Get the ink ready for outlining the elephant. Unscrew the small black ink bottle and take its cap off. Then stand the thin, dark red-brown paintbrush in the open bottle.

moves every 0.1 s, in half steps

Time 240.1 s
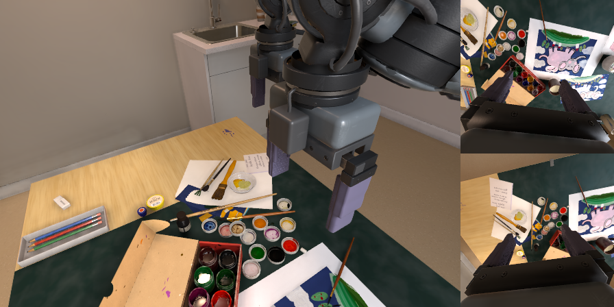C537 R517561368500600500548500412094e504467435 L518556305500600500548500412094e600530282

hold
hold
Le493498485
Le488496476
Le489496478
hold
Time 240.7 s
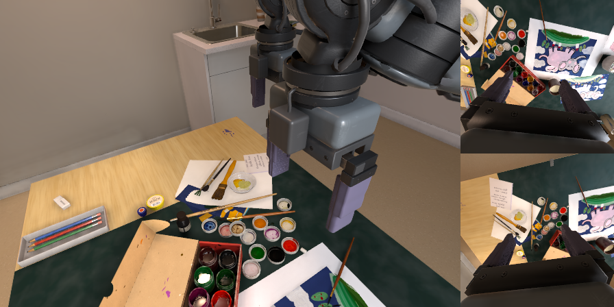C537 R517561368500600500548500412094e504467435 L518556305500600500548500412094e599530278

hold
hold
B500496496
B500485486
B500472474
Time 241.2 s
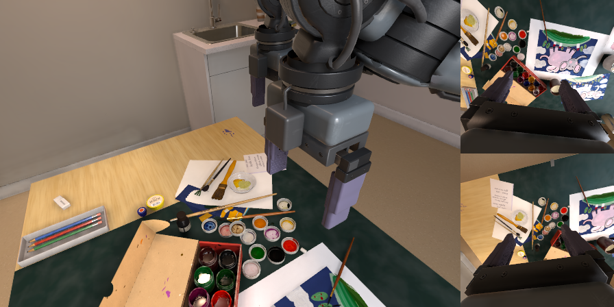C537 R517561371500600500546500411094e504467439 L517556308500600500546500411094e596530281

B501460462
B502450453
B504444447
B507440444
B508440443
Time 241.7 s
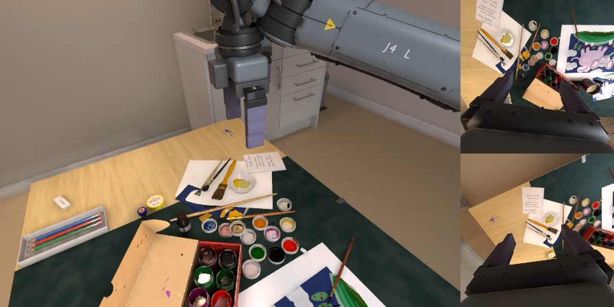C537 R511561413500600501529500404094e511467481 L499556351500600500529500404094e572530309

B508443445
B507448450
B506456458
B505467469
B503480480
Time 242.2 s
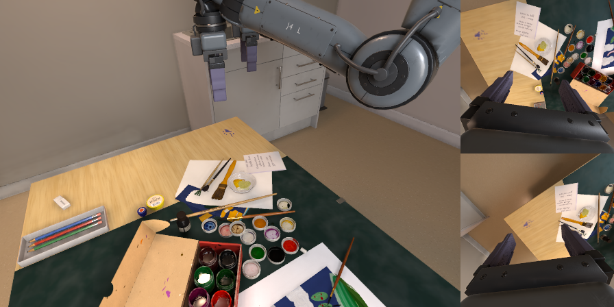C537 R510561453500600501512500401094e522467520 L488556394500600500512500401094e552530339

B501492492
hold
hold
hold
hold
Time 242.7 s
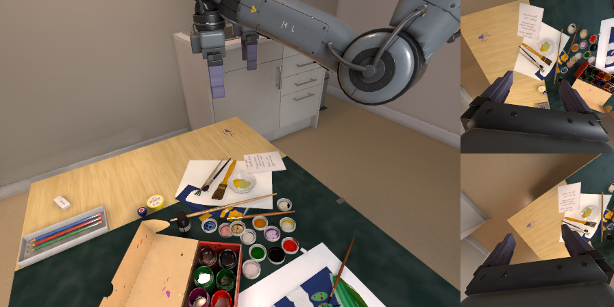C537 R510561455500600500511500401094e524467522 L487556396500600500511500401094e551530341

hold
hold
hold
R500508500e500508500 L500508500e500508500
R500520500e500520500 L500520500e500520500
R502532499e500532500 L500532500e500534500
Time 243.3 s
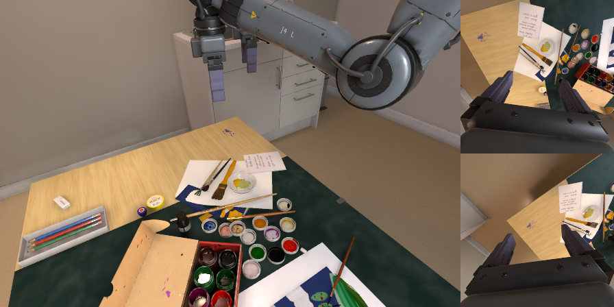C537 R510564455500600500511500401094e523469522 L487559397500600500510500401094e551532341

R500542500e500542500 L500542500e500540500
R500552500e500546500 L500552500e504542499
R500548500e500544500 L500548500e504542499
R500544500e500542500 L502544499e502542499
R500540500e500540500 L500540500e500542500
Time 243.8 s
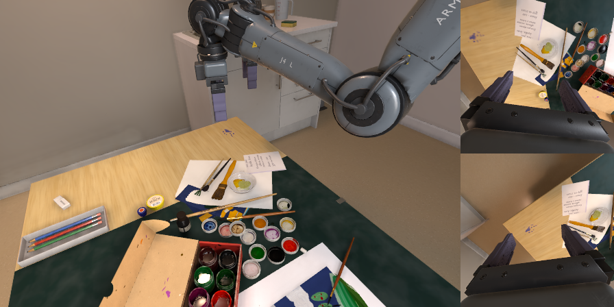C537 R510577455500600500511500401094e523481522 L487572397500600500511500401094e552543341

R501540502e500540500 L500540500e500542500
R501542502e503542501 L500542500e500542500
R500540500e500542500 L500540500e500540500
R500538500e500540500 L500538500e500540500
R500540500e500540500 L500540500e500540500
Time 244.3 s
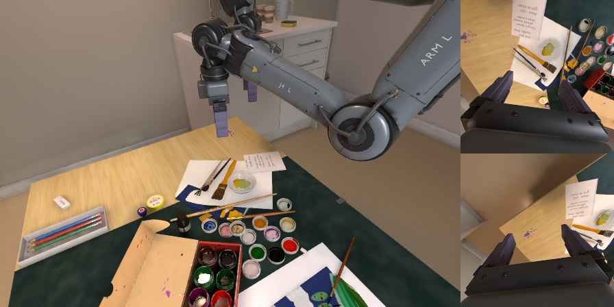C537 R510588455500600500511500401094e523492522 L487583397500600500510500401094e552555341

R500540500e500540500 L500540500e500540500
R500536500e500538500 L500536500e498540501
R500526500e501534502 L500526500e494538500
R500512500 L500512500e496522499
hold
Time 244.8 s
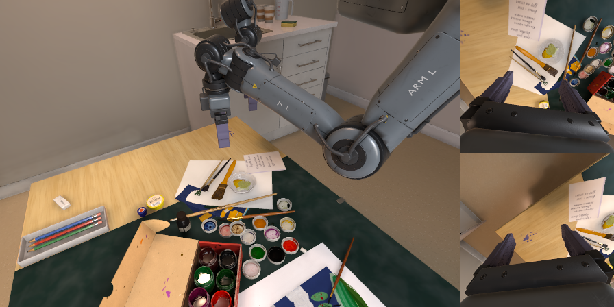C537 R511595455500600500511500401094e524502522 L487590397500600500510500401094e551564341

hold
hold
R500502500 L500502500
R500502500500500500460 L500502500500500500460
R495502491496488501460 L497502499503500501460
R489506478492470500460 L496502495504498505460
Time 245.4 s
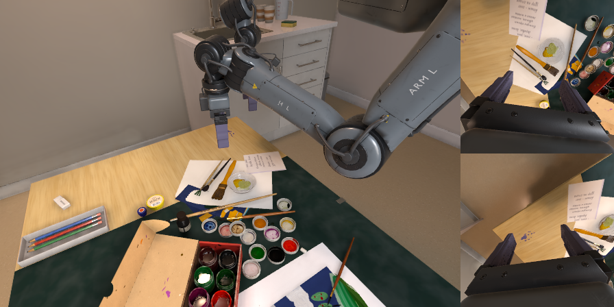C537 R510595454500600498518498402084e524502522 L487590397499600501511501401094e551564341

R480510464488448502460 L493504492507498510500
R474512450482428503470 L490504488513496515460
R469514441479416507500 L488504487517496520460
R465514436476410512500e483510486 L487506485517496522473
R463514436476408518500e481504485 L484506482516504524500
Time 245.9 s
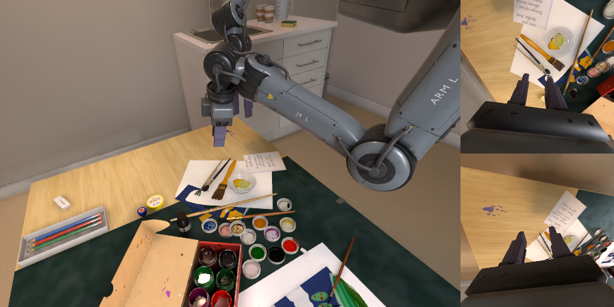C537 R503599440502598482574487434047e520504519 L484591394484598513513515402034e560568337

R463514436476408522500 L483508478512516526500
R465514436474408525500 L481508474505534523500
R465514436474410529500 L480510471496548522500
R464512438475412535500 L482510468488556521500
R464512438476414537500 L482510468482558516500
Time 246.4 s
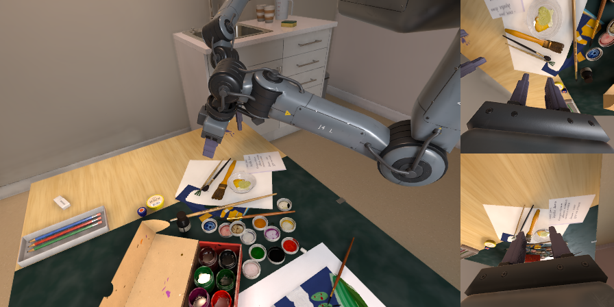C537 R492603421503591459597508524047e515508514 L479594385470593523469513406034e575570340

R465512436475416541500e475510472 L480512464479560513500
R465512436475418546500 L480512464476560512500
R464512438473420548500 L482514464476562510500
R466512437473422553500 L479514460477564507500
R466512437474424556500 L477512461477566505500
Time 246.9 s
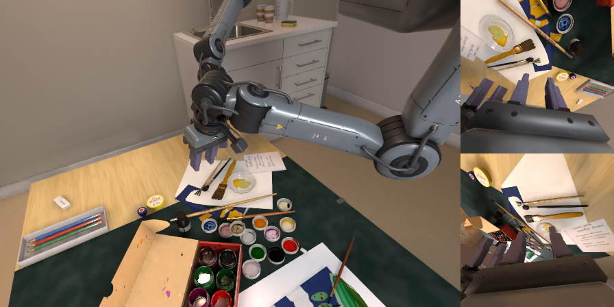C537 R483606404504580441549551571047e508512505 L474597376474595520424493435034e573569344

R464512438475426560500e472512458 L477514459473568502500
R464510438474430563500e471512455 L476514457475568500500
R464510438472434565500e475516453 L478514457477570499500
R466512439473438567500e476518449 L479516459478572496500
R468512437472440572500 L479516459480572496500
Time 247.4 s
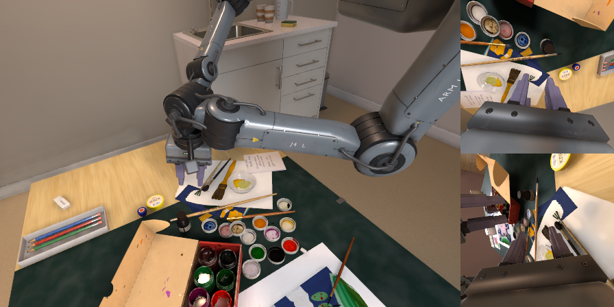C537 R472610385505563423454570554047e500516492 L467602363487599510401486507034e562567345

R464510438473444575500 L477516461484572495500e459490490
R466510439474446577500 L481518466484572495500e460490487
R466510439472450578500 L484520469486572494500e461490489
R464510438473454580500 L486520475487572493500
R471520440476464570500 L489516478490570495500
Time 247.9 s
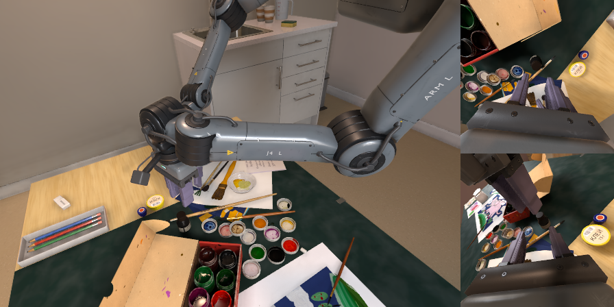C537 R462613368506544411402521504047e496524473 L462607355497600502429496570034e551564342

R478530442482474556500 L493514483494570495500
R491536452489486533500 L496512487496558495500
R497534465495496512500 L498508492497542497500
R499526484 L497504497498524501500
R501510496 L500502500500508500500
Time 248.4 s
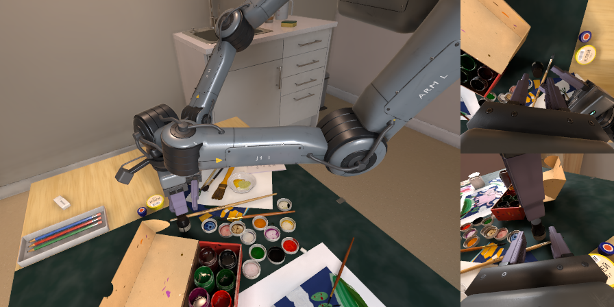C537 R461621358506539408400500494047e500535456 L461610352500600500463500593034e546562341

R500502500
hold
hold
R500506494 L497506499
R498514486 L497518499
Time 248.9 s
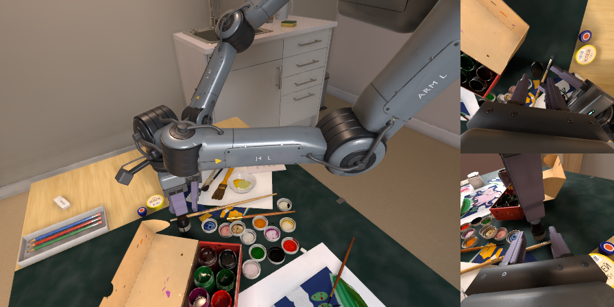C537 R460622357506539408400500494047e500536455 L461611352500600500463500593034e546562341

R500518479 L497524499
R500518475 L497526499
R498516480 L498524501501500502500
R499512484 L497520499
R500510485 L500518500
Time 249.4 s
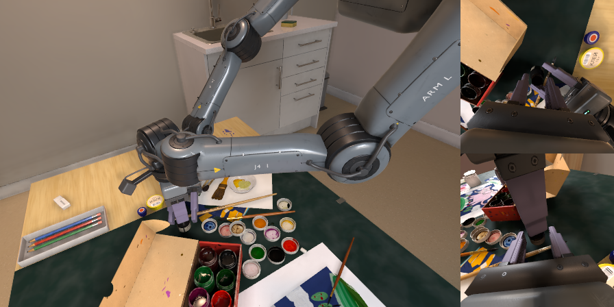C537 R460626352506539408400500494047e504541446 L460617352500600500463500593034e545562337

R502510485 L500516500
R501506489 L500510500
L500504500
R498500501502502499500
R499500503502502499460 L501500502500500500466
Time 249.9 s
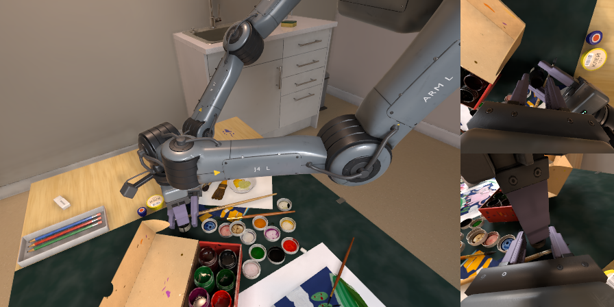C537 R460627350505539408400500495047e506542443 L460619352499600500463500593034e545562335

R501500502500500500460
R502500499500500500460
hold
R498500501500500500460
R498500501
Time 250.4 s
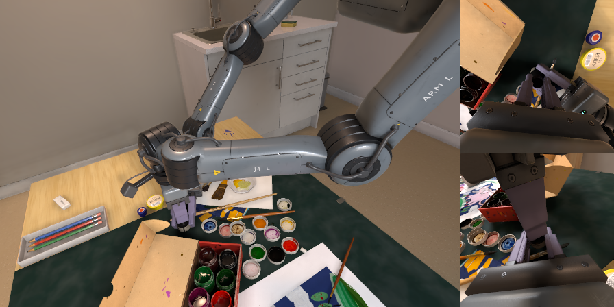C537 R461627350505539408400500495032e506542443 L460619352499600500463500593021e545562335

hold
L501500497500490500500
L502500499500474500500
R500500500500500500500 L500500500499444498500
L500500500499412498500
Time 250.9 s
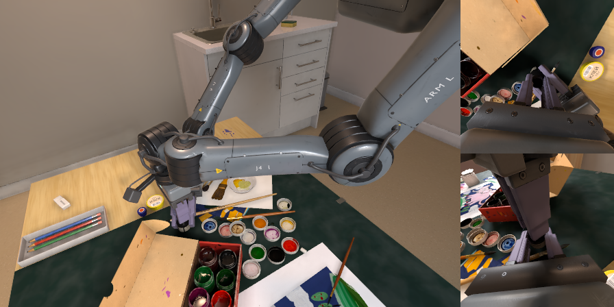C537 R461627350505539408400500494032e506542443 L460619352500600500436500577021e546563336

L500500500500396500500
L502500499500392500500
L502500499500392500500
L500500500500392500500
L500502500500392500500
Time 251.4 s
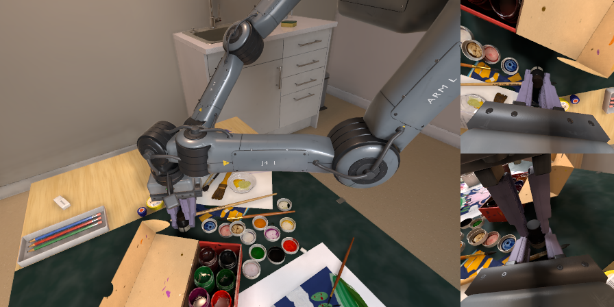C537 R461627350505540408400500494032e506542443 L460619352500600500401500483021e549564336

L500502500502394499500
L502502499502394499500
L502502499500394500500
L502502499500392500500
L502502499502392499500
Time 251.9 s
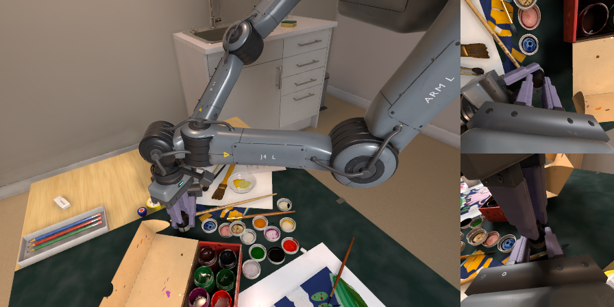C537 R461627350505539408400500494032e506542443 L460619352499600500464500407021e549564336

L502502499502392499500
L503502501499392498500
L503502501499392498500
L503502501500394500500e481490512
L503502501500394500500
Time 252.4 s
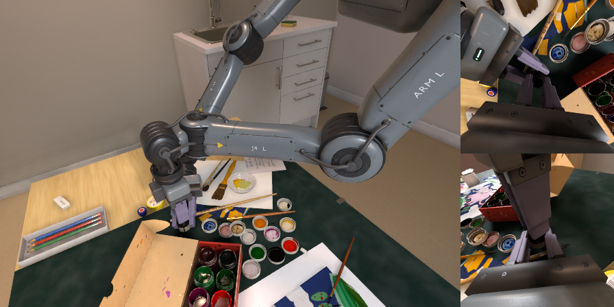C537 R461627350505539408400500494032e506542443 L460619352500600500562500422021e545562337

L501502502502392499500
L501504502502392499500
R498500501 L503504501500394500500
L503504501500394500500e488490514
L503504501500392500500e497498505
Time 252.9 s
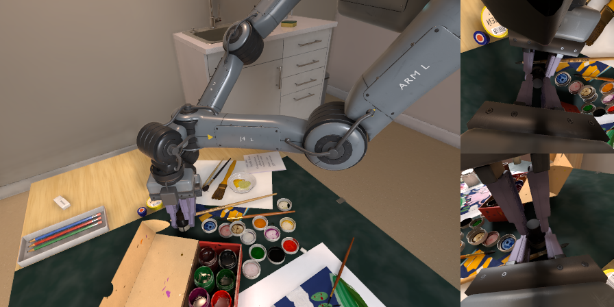C537 R460627350505539408400500494032e506542443 L460618352499600500599501514021e540559342

L502504499499392498500e502502499
L502504499500394500500e501500502
L502504499500392500500e499500504
L503504501500394500500e501500502
L502502499500416500500e502500499
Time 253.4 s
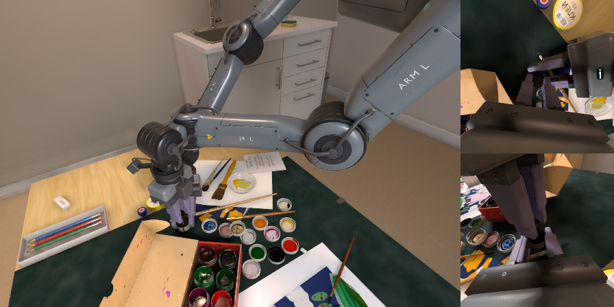C537 R460627350505539408400500494032e506542443 L460618352499600500541500591021e540559342

L502502499500444500510e501500497
L502500499499470498507
hold
L498500501500500500500
hold
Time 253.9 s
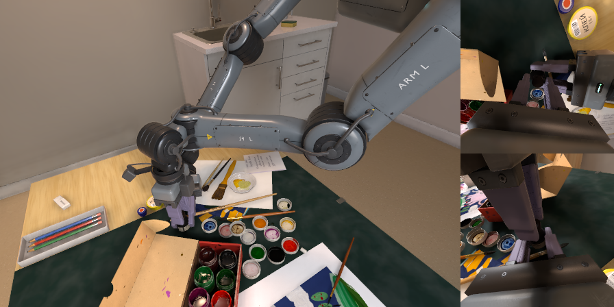C537 R460627350505539408400500495032e506542443 L460618352500600500522500598028e539559341

hold
hold
hold
hold
L500500500
hold
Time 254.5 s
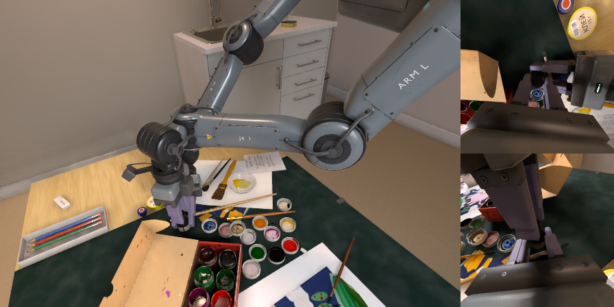C537 R460627350505539408400500495032e506542443 L460618352500600500523500597028e539558342

R499502498
hold
hold
hold
L500500500500546500500
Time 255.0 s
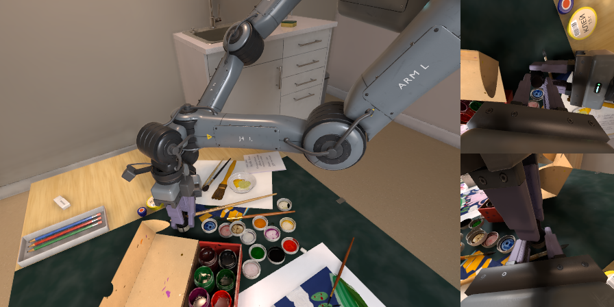C537 R460627349505539408400500494032e506542442 L460618352500600500527500596028e539558342

L500500500500592500500
L502502499500608500500
L502500499500608500500
L502500499500608500500
L500500500500606500500
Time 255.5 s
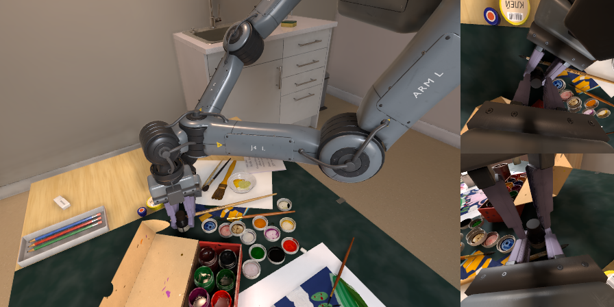C537 R460627350505539408400500494032e506542442 L460618352500600500593500536028e545562337

L501500502501606502500
L500500500501606502500
L500500500500608500500
L500500500500608500500
L502500499500608500500
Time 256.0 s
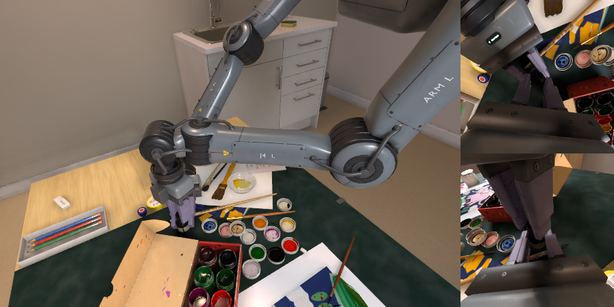C537 R460627350505539408400500494032e506542442 L460618352499600500571500430028e549564336

L502500499500606500500
L500500500500606500500
L500502500500600500500
L500502500500560500500
L500500500500520500500
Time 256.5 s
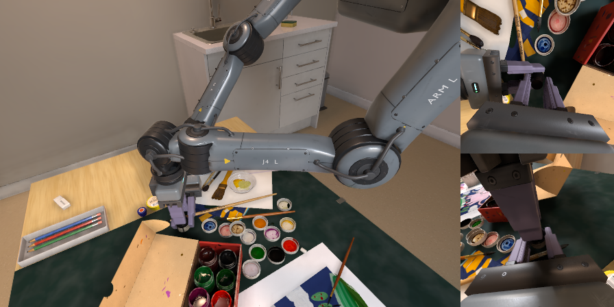C537 R460627350505539408400500494032e506542443 L460619352499600500501500400028e550564336

hold
L501500502500498500472
hold
hold
hold
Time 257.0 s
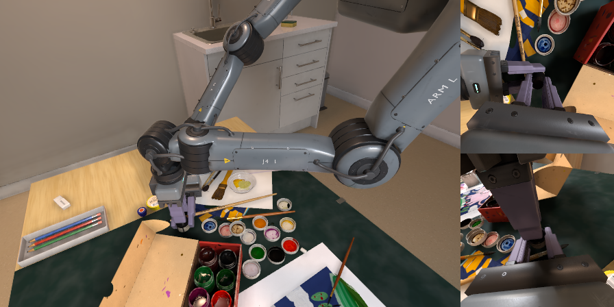C537 R460627350505539408400500494032e506542442 L460618352499600500501500400024e550564336

hold
hold
L500500500500498500500
L500498500500486500500
L500496500500466500500
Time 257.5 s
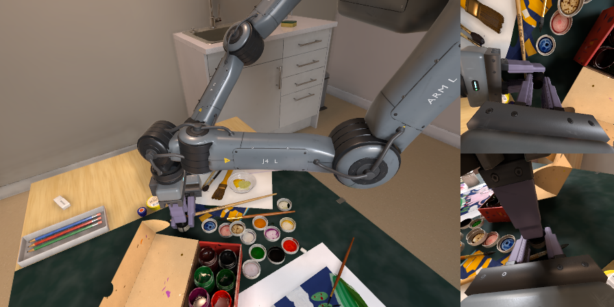C537 R460627350505539408400500494032e506542443 L460618352499600500506500400021e550564336

L500496500500434500500
L500496500502406499500
L500496500502394499500
L500496500500392500500
L500496500500392500500
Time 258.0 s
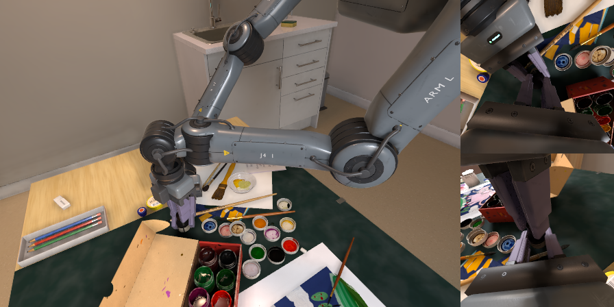C537 R461627349505539408400500494032e506542443 L460618352499600500585501447021e549564336

R499502503 L500498500502392499500
L500498500502394499500
L500498500500394500500
L500498500499392498500
L500498500502392499500e485492505
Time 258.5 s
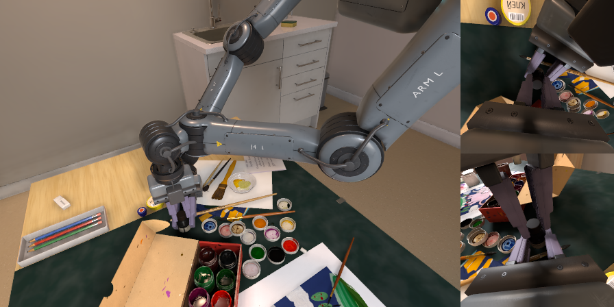C537 R461627349505539408400500494032e506542443 L460618352500600500588500547021e545562337

L500498500500394500500
L502496499500398500500
L502494499502422499500
L503494501501454497500
L503496501499480498500
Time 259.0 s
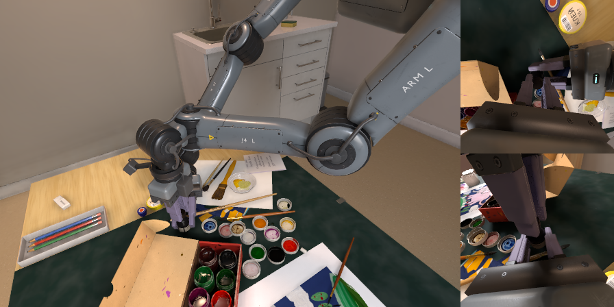C537 R461627349505539408400500494032e506542443 L460617352499600500536500593021e540560339

hold
L503500501499500498500
hold
hold
hold
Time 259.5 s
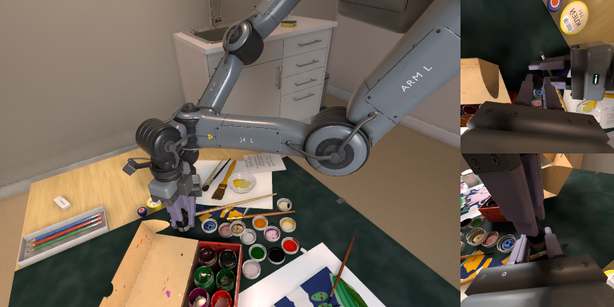C537 R460627350505539408400500494032e506542443 L460617352500600500535500594021e540559339

hold
L502500499
hold
hold
hold
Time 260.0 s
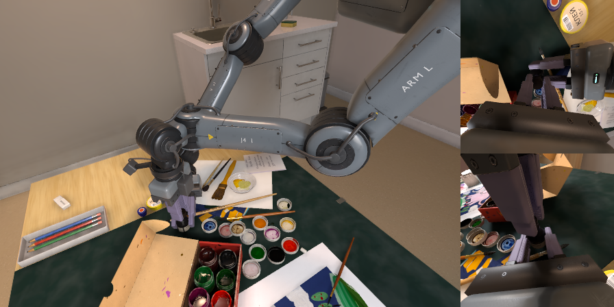C537 R460627350505539408400500494032e506542443 L460617352500600500536500593021e540559338

L501482497
L506464498500502500500
L529466497500510500500e519512446
R502502499500500500517 L558478497500522500500e549524436
L590492493502532499500
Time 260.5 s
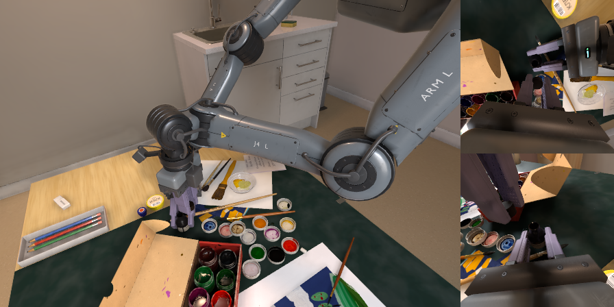C537 R460627350505539408400500494032e506542442 L467610351499600499543501590021e544562327

L607500494502538499500
L611502494500542500500
L613502494499542498500
L613502494499542498500
L611504492499540498500
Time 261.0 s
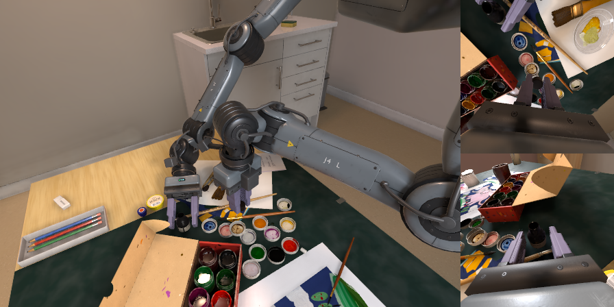C537 R460627350505539408400500495049e506542443 L497610350499600500574501567021e567566308

L609510493499538498500
R500500500 L607518494502538499500
L605528494502534499500e586488467
L605536492500532500500
L601542494498530501500
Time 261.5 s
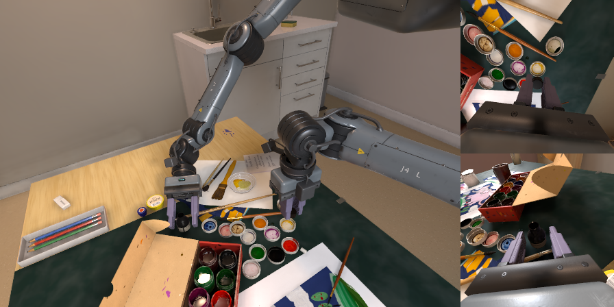C537 R460627350505539408400500495049e506542443 L529617347499600500594501535021e592564297

L597546495499528498500
L577546497500522500500
L552544498500516500500
L527538498
L508530498498502501510
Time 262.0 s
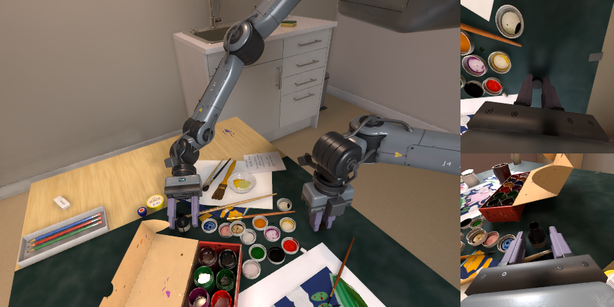C537 R461627350505539408400500494049e506542443 L545628347500600501598500520021e617561310

L499516498
hold
hold
hold
hold
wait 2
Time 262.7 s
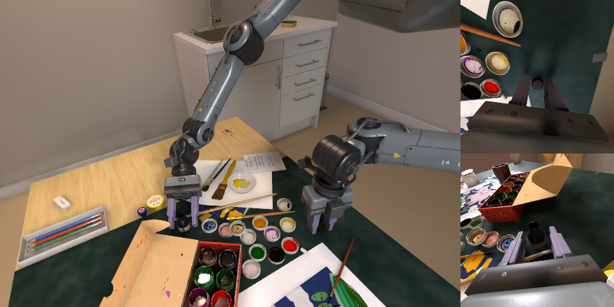C537 R460627350505539408400500495049e506542443 L545629347500600500598500520031e619561313

hold
L498500501
hold
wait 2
R500492515 L501480502
R499482532 L502460499502502499495
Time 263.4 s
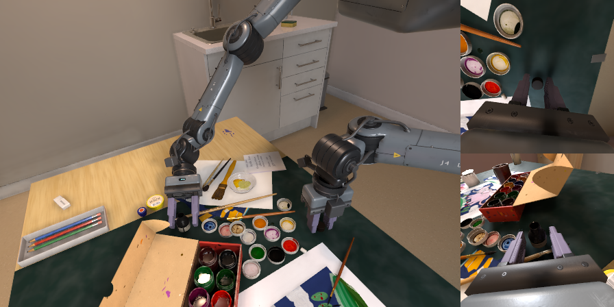C537 R461626351505539408400500494049e505541445 L545628347500600500598500520031e616561309

R493474544 L502454487499512498500
R497472549 L510458478499526498500
R499466557 L520474458502550499500e555474495
R501460565 L529492447502570499500e619470565
R500460573 L532504442500576500500e623468604
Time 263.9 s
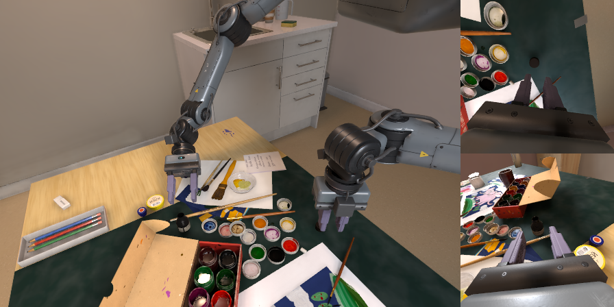C537 R460617365505540408400500495049e498531464 L548619338500600501599500483026e623555302

R496458573 L529506439498570501500e597472621
R493462559 L521504447498556501500e560478605
R496472541 L516502464498538501500
R500488521 L509502481498520501500
L504502492
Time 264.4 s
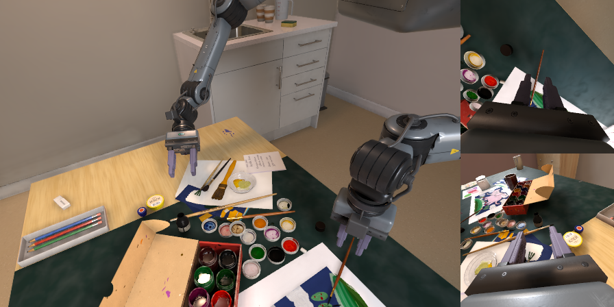C537 R459609379505540408400500495049e497523478 L554620327500600501582500443026e638549326

R501500497
hold
hold
hold
hold
hold
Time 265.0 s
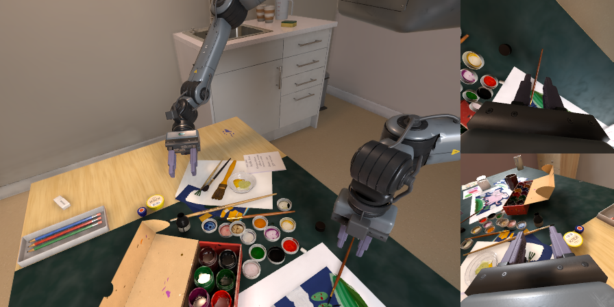C537 R459609379505539408400500494049e497523478 L554620327500600500581500442026e638549326

hold
L500516500
L497532499500502500500
L498534501
L498532501
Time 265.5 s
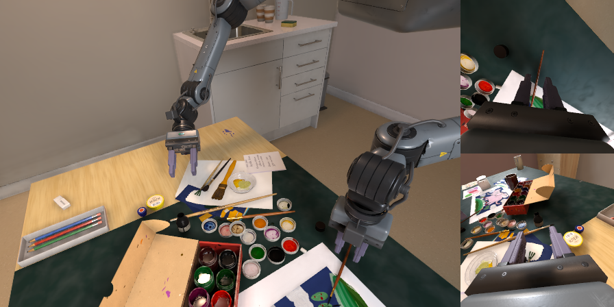C537 R459609380505539408400500494049e497523478 L554626327500600500581500441026e636550338

L499526498
L499520498498500501474
L499512498
hold
hold
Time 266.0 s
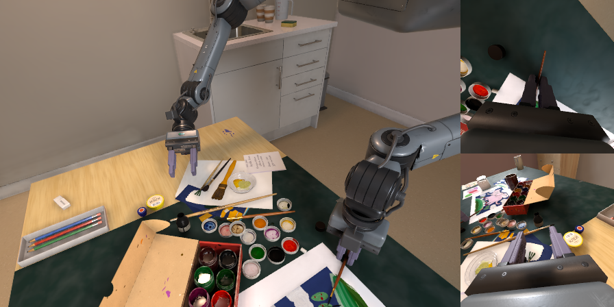C537 R459609379505539408400500494049e497523478 L553630327500600500581500441005e634550346

hold
hold
R500500500 L502498499
L500480500
L498458501501500502500
